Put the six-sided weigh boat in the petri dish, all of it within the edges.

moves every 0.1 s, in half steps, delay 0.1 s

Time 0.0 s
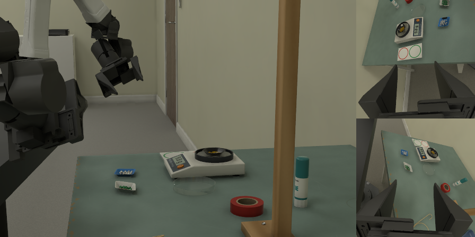C512 R453543469532550581594476477075 L467548601554559440416541465075

hold
L508500497508504497500
L519498492517510492500
L534498478533522486500
L548500462544532481500
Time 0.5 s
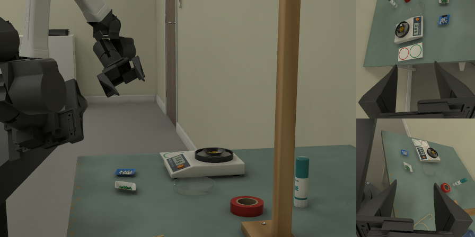C512 R453543469532550581594476477075 L469549600552561441415545472075

L559500453551536476500
L564500448555538471500
L568500446557538469500
L572500443559538469500
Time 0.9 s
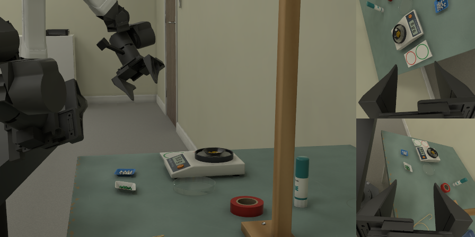C512 R453543469532550581594476477075 L478551589548572449421560511075

L573508439559538471500
L573518437557536475486
L577526434560534477500
L578528430560534479500
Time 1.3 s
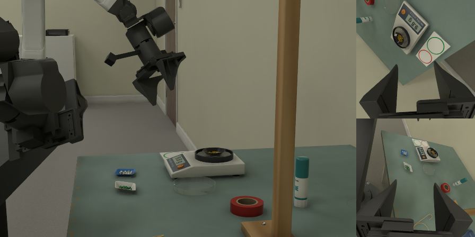C512 R453543469532550581594476477075 L490554577550580466440560552063

L576530428560536481500
L576534426560536483500
L574540427559534487500
L570544429555534489500
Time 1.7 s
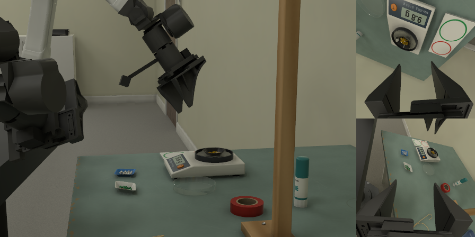C512 R453543469532550581594476477075 L504561563554583487462538584061

L559544439547530490500
L545544452537524493500
L532540466528518495500
L523532477520514496500
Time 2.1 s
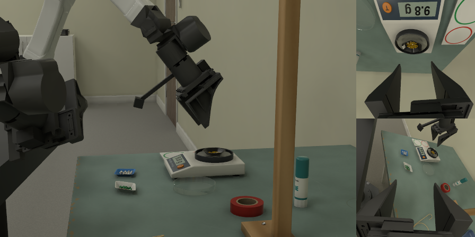C512 R453543469532550581594476477075 L513569553558582502480513597061

L514520486512510497500
L513508490
L511502493
hold
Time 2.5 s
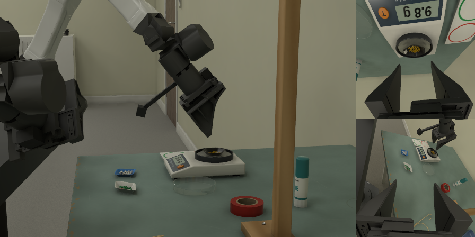C512 R453543469532550581594476477075 L515572551559581504485507599061

hold
L512506497502500498500
L516514498504500498500
L522524499504500500500
L528532501504498500500
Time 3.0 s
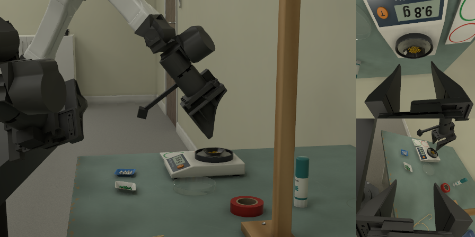C512 R453543469532550581594476477075 L516574552558581505484506599061

L528536501
L524536501502498500500
L519534504502498500500
L515530506
